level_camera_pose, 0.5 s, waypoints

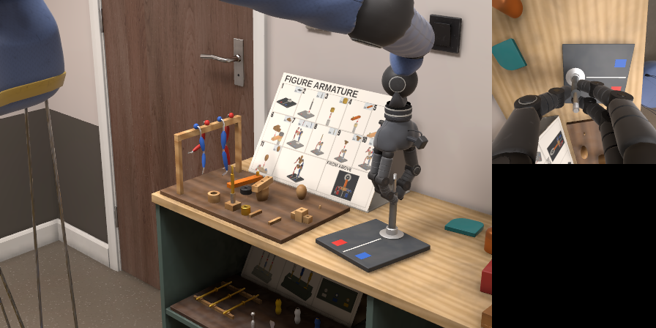R 331 705 1674, 1 100 0, -86 1 -51, 2, tips 0 -15 176, 15 14 178, -15 6 176. Base. Camera 825, 0 35 94, 100 1 0
R583676669501600500414501449002t500500500i500500500m500500500 B500500500

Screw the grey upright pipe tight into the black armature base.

R583676668500600500410500544000t500509496i500494498m500499500
